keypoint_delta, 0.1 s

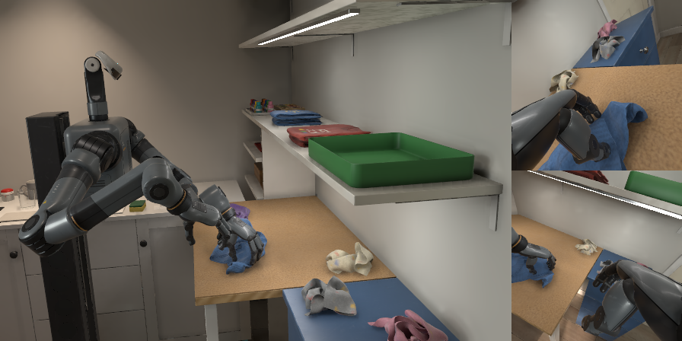R -145 432 1139, -6 94 34, 99 0 16, 55, tips 17 11 123, 27 82 125, 6 82 125, -16 83 121. L -63 611 1418, 0 100 1, -93 -1 35, 47, tips 17 -15 123, 26 -79 125, 6 -79 125, -15 -79 121. Base. Camera 1463, -1 22 98, 100 4 0

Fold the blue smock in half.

R500500500t500500500i500500500m500501499r499500500 L500504500496500501504500498t500500500i500500500m500500500r500500500 B500500500
